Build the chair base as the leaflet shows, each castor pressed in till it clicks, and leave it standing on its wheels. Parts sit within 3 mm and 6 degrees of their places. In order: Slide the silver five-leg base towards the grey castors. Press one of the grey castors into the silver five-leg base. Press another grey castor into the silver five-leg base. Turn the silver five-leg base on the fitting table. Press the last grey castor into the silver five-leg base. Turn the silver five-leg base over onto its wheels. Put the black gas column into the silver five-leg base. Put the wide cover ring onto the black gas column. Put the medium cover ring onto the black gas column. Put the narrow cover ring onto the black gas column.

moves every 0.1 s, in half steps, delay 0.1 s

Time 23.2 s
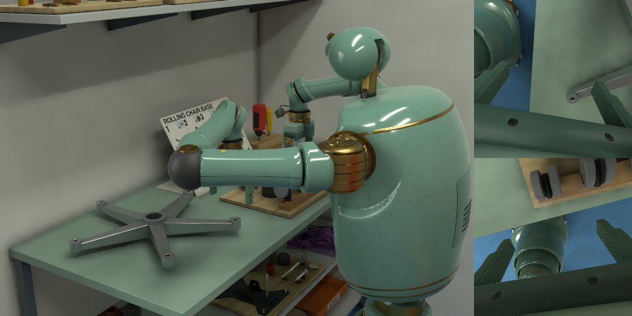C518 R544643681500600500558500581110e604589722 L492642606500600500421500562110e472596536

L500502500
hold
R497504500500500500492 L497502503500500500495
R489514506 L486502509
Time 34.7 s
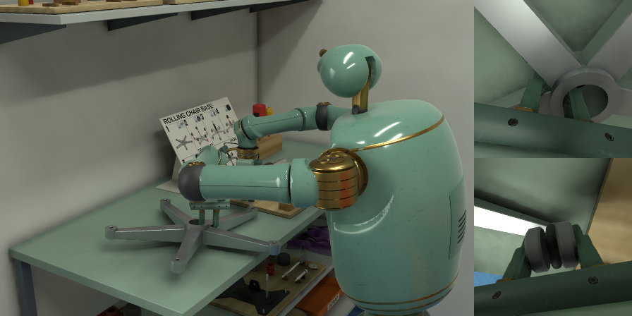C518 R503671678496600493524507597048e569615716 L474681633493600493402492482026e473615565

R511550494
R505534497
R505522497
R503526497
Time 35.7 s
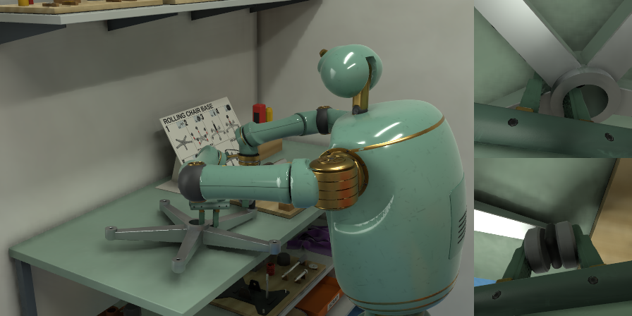C518 R504676677497600493523508597048e569618716 L474681633494600493402492481026e473615565

R500494500
hold
R501494501
R501480501
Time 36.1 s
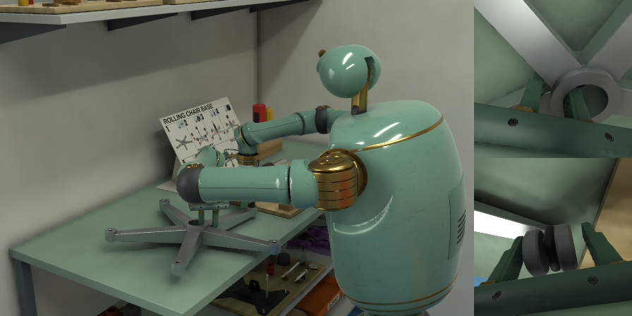C518 R504675677497600493523507597074e568617716 L474681633495600495402494481026e473616564

R503458503
R509430505
R516414512500502500500
R541430529501510499500 L503494500499504501500
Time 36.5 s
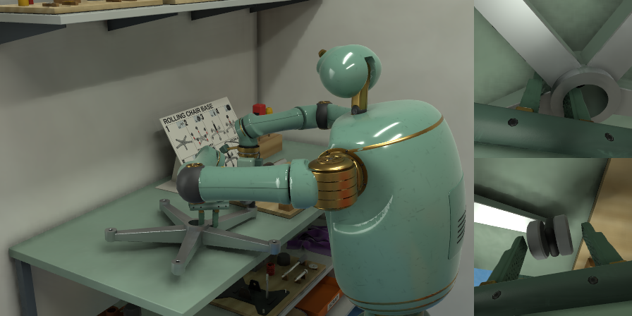C518 R504667678497600493523507597074e569612717 L474681633495600494402494481026e473615564

R569458548503518497500 L504488498499508501500
R589482560503522497500 L504484496497520500500
R593494561503522497500 L502480491499530499500
R594500562504524496500 L499480489500534500500
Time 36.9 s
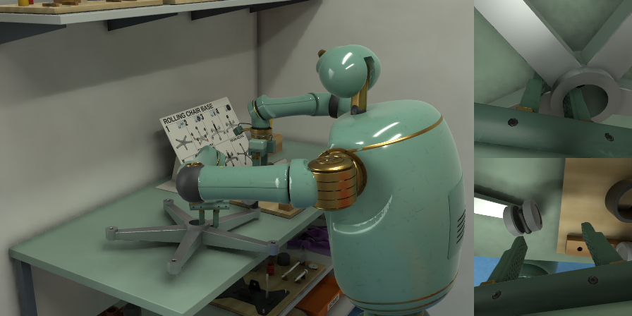C518 R517657687497600495534506594074e583605722 L475681632496600493401495489026e473615564

R593500561504524496500 L499482489500532503500
R593500561504524496500 L501478490500534503500
R590502558504522496500 L500478492500534503500
R574502547504518496500 L498482490500534503500
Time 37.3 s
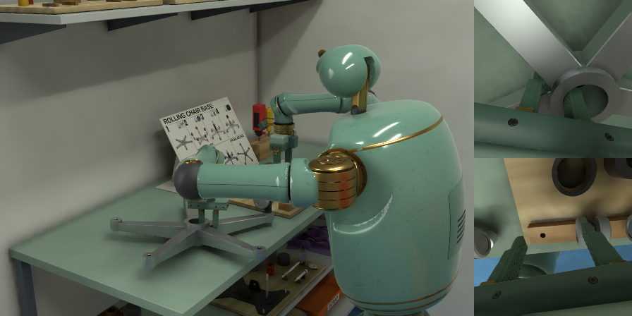C518 R536657700498600498550503587074e605605725 L475679630496600493402497517026e472612561

R550500531503514497500 L497488489499532501500
R526500515 L495488490499532501500
L495488490501532501500
L495488490501534501500
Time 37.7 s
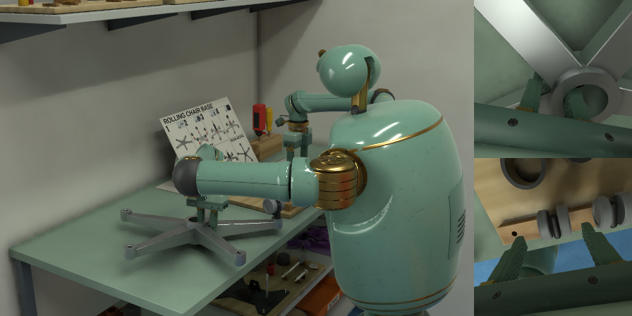C518 R546657707500600500558500581074e617606723 L474678628496600493410499543025e471610560

L495488490501532501500
L494488492500530503500
R503498500 L494488492500532503500
L494488492501534501500
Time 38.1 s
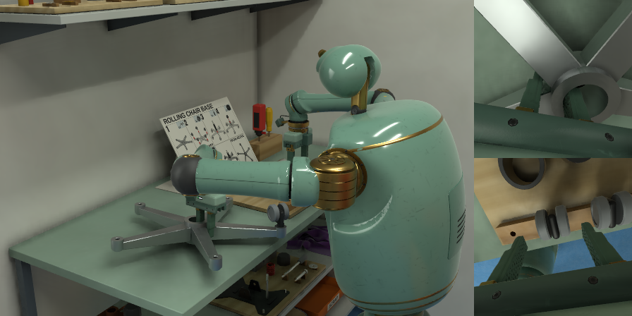C518 R547657707500600500558500581074e617606723 L472678626495600493424501565025e471608558

L494488495501532501500
L494492495500530500500
L496498496500526500500
L497500497503514500500
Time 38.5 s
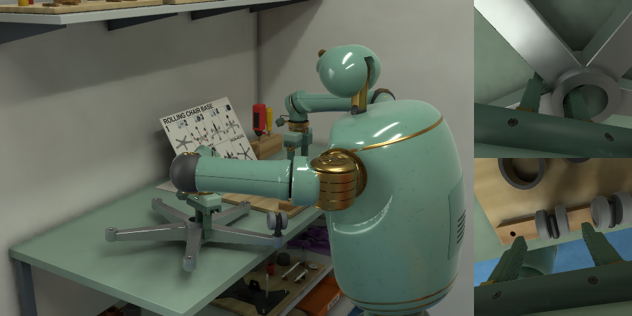C518 R547657707500600500558500581074e617606723 L471678624494600493444503583025e471606557

L499500499504504501500
hold
hold
L503490500501502501500
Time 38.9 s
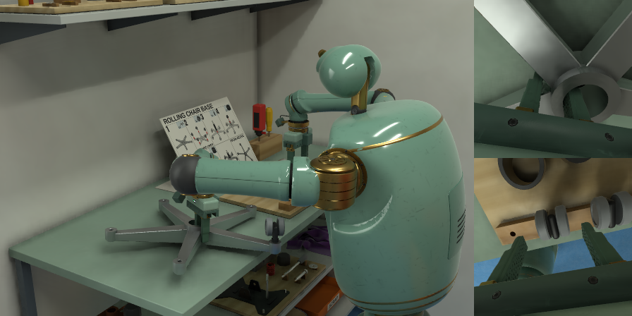C518 R547657707500600500558500581074e617606723 L470680624494600494451502587025e470607556

hold
hold
hold
hold
R504498498
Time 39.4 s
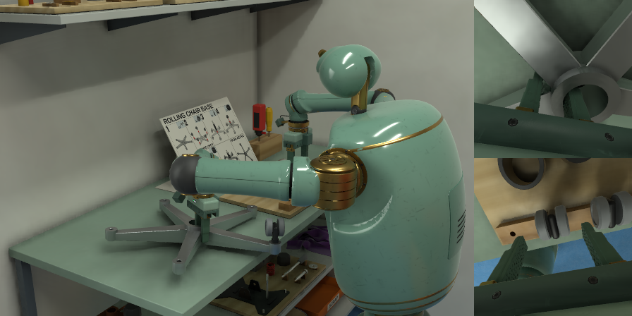C518 R547657707500600500558500581074e617606723 L470680624494600494451503587025e470607556

R505496497
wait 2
R501498499
hold
R501506499
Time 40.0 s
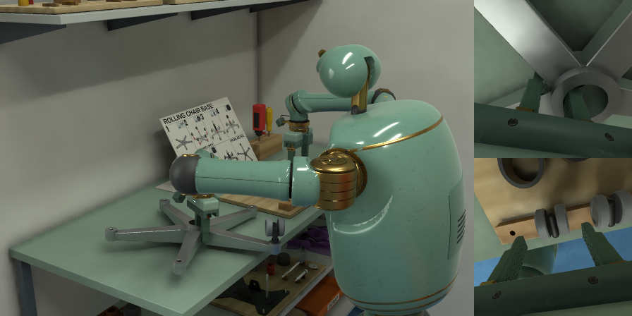C518 R547657707500600500558500581074e618606723 L470680624494600494451502587025e470607556

R503518500
R504534498
R504550498
R503556497
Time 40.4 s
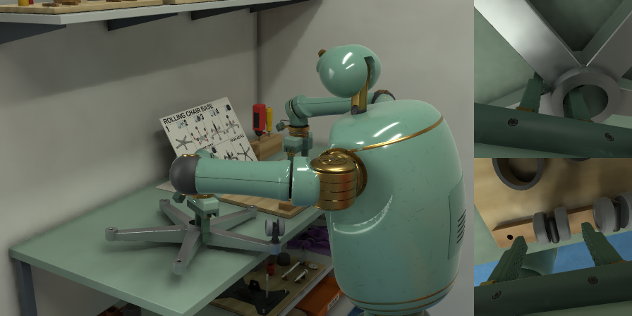C518 R547662707500600500558500581074e618607723 L470680624494600494451502587025e470607556

R503554497
R503542497
R503526500
R503514500
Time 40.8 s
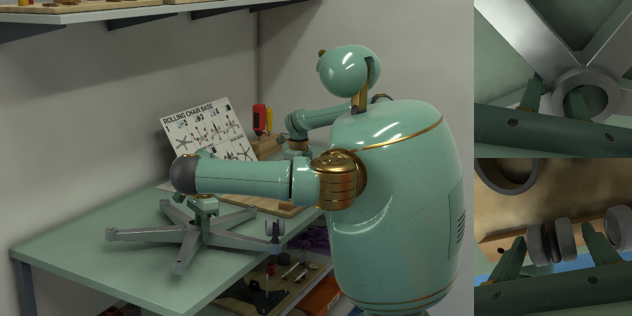C518 R547673707500600500558500581074e617610723 L470680624494600494451503587025e470607556

hold
hold
hold
R501498499501500501460
R501498499501500501460
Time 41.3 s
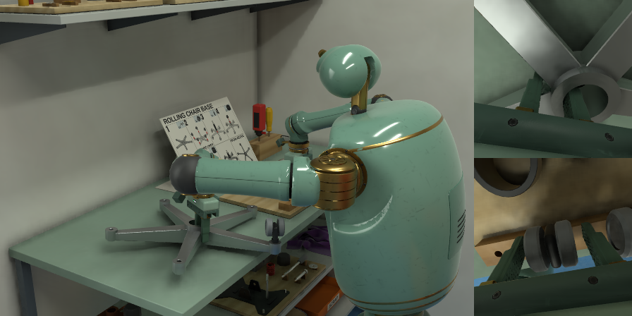C518 R547674707500600500558500581074e617611723 L470680624494600494451503587025e470607556

R503498500500500500460
R503498500500500500460
R501498499500500500490
R501498499500500500490
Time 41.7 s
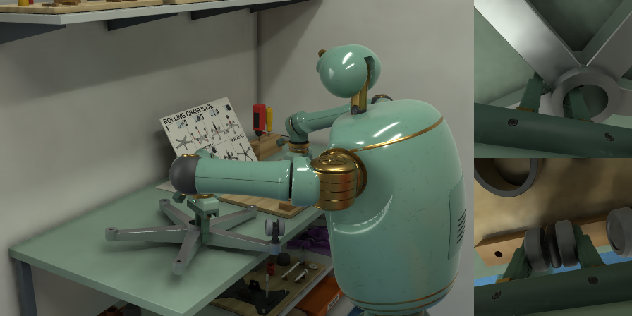C518 R547675707500600500558500581048e617611723 L470680624494600494451503587025e470607556

R501498499500500500490
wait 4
R503484500
R501468499
R497446495
